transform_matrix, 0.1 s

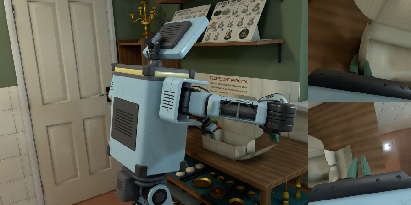R 484 -303 140, 43 11 -90, 5 -99 -10, 11. L 466 108 36, 45 3 -89, 4 -100 -1, 9. Base. Camera -680 -1137 650, 50 84 -21, 85 -53 -7
right matrix: 0.903 0.046 0.428 0.484 -0.002 -0.994 0.110 -0.303 0.431 -0.101 -0.897 0.140; gripper: 0.011
left matrix: 0.894 0.042 0.445 0.466 0.034 -0.999 0.027 0.108 0.446 -0.009 -0.895 0.036; gripper: 0.009
base: 0.000 0.000 0.000

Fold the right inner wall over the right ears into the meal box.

right matrix: 0.902 0.037 0.429 0.481 -0.018 -0.992 0.122 -0.301 0.430 -0.118 -0.895 0.118
left matrix: 0.894 0.042 0.446 0.466 0.035 -0.999 0.024 0.108 0.446 -0.006 -0.895 0.035; gripper: 0.008
